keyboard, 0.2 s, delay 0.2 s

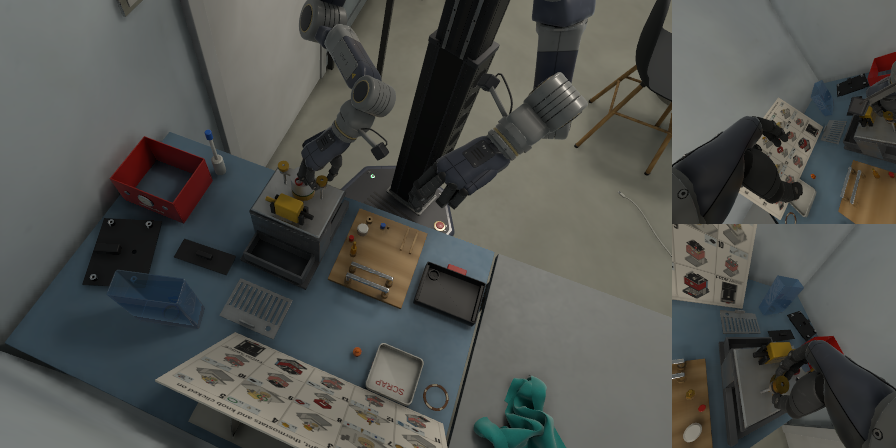R -2 842 574, 0 100 0, -92 1 -39, 24, tips 13 27 125, 24 65 126, 6 67 126, -10 43 56, -22 41 51. L 197 655 416, -23 97 -12, 85 26 45, 64, tips 15 -7 125, 24 -86 126, 7 -86 126, -10 -41 66, -21 -39 59. Base. Camera 1068, 3 88 48, 100 -4 0

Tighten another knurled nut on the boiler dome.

R> f1 q21 z6 thumb 1 0 0 ring 0 0 3 little 0 0 1
